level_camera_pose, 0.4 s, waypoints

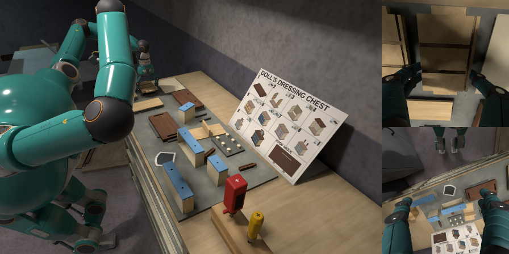R -199 362 646, 0 100 0, -14 0 99, 126, tips 0 -75 146, 12 74 147, -12 74 147. L -249 640 1231, 0 100 0, 89 0 45, 84, tips 0 52 146, 12 -50 147, -12 -49 146. Base. Camera 689, 0 60 80, 100 0 0
R450590411500600500486500599126t500500500i500500500m500500500 L438660558500600500589500545084t500500500i500500500m500500500 B500500500

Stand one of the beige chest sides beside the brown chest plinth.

L438654558500600500589500545069t500479499i500519499m500519499
